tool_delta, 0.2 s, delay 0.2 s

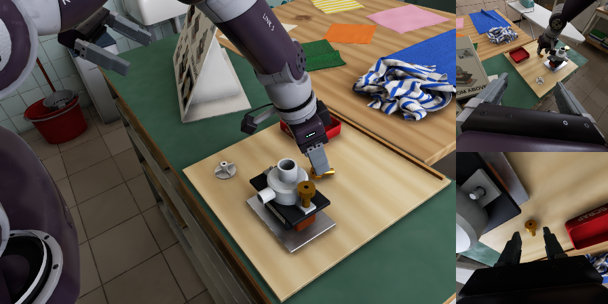R 109 452 480, 28 96 5, -18 0 98, 45. L -214 246 604, 82 56 -14, -23 8 -97, 94. Base. Camera 1393, -9 65 76, 99 14 0

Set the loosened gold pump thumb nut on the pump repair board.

R505499517499500500500 L500500500 B500500500
